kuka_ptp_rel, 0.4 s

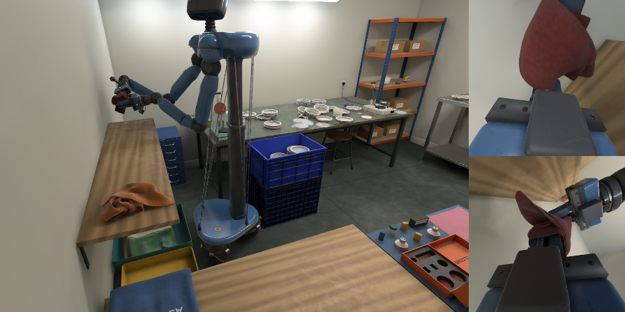R joints 5 37 88 73 -104 146, 617 -53 1302, 5 93 -37, -91 20 37, 14. L joints -30 10 117 -32 -49 -42, 627 5 1283, 99 -11 -13, -16 -37 -92, 10. Torso joints 840. Base. Camera 363 1708 1676, -24 -87 -44, -96 27 -2

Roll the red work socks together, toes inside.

R: PTP_REL {A1 0.87, A2 0.14, A3 0.38, A4 0.68, A5 -0.54, A6 -12.69}
R: GRIP(14.7)
L: GRIP(5.0)
